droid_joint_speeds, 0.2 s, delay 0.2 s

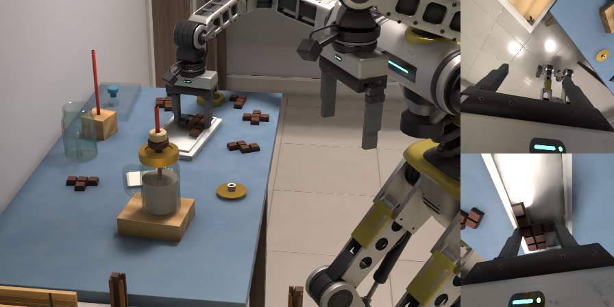R joints 113 62 -118 102 -81 80 -14, 437 -327 33, 0 0 -100, 76 -65 0, 64. L joints 149 47 -126 82 -55 107 -153, 420 320 296, 0 0 -100, 0 -100 0, 110. Torso joints 300. Base. Camera 966 1188 762, -34 -82 -45, -92 38 0

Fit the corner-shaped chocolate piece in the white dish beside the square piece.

[0.00, 0.00, 0.00, 0.00, 0.00, 0.00, 0.00, 0.28, 0.00, 0.00, 0.00, 0.00, 0.00, 0.00, 0.00, 0.00, 0.000, 0.000, 0.000, 0.00]
